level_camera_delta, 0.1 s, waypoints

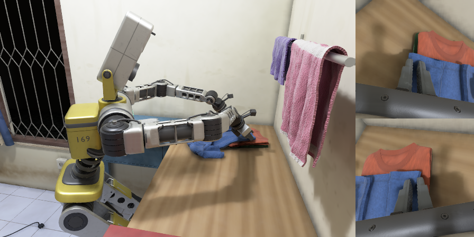R 356 504 1081, 61 70 38, 37 17 -91, 11. L 329 501 1244, 71 70 -4, 11 -17 -98, 9. Base. Camera 563, 0 36 93, 100 -1 0

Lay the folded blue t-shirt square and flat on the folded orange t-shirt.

R499500502499500500497 L500499497500500500497 B500500500
